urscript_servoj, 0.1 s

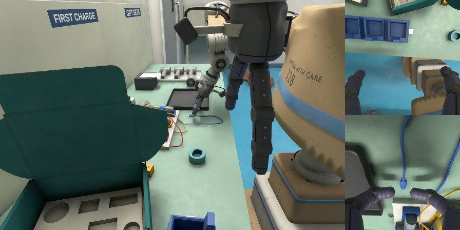R joints 111 43 -121 141 -73 -29 101, 358 -295 22, 40 -5 -91, 12 99 0, 23, tips 0 -20 130, 0 20 131. L joints 157 29 -119 113 -76 52 -104, 319 240 273, 0 0 -100, 0 -100 0, 126, tips 0 75 146, 0 -74 147. Torso joints 394. Base. Camera 397 482 419, 6 -88 -47, -100 -4 -5
servoj([1.9417, 0.7572, -2.1119, 2.4522, -1.2665, -0.5111, 1.7601]) # right
rq_move(209) # right
set_thumb([0.000, -0.020, 0.130]) # right
set_index([0.000, 0.020, 0.131]) # right
servoj([2.7427, 0.5080, -2.0707, 1.9754, -1.3251, 0.9079, -1.8110]) # left
rq_move(0) # left
set_thumb([0.000, 0.075, 0.146]) # left
set_index([0.000, -0.074, 0.147]) # left
set_torso([0.394])
set_base([0.000, 0.000, 0.0000])

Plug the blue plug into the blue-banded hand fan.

servoj([1.8945, 0.7495, -2.1178, 2.4236, -1.2460, -0.5527, 1.7289]) # right
set_index([0.000, 0.020, 0.130]) # right
set_base([0.000, 0.000, 0.0002])
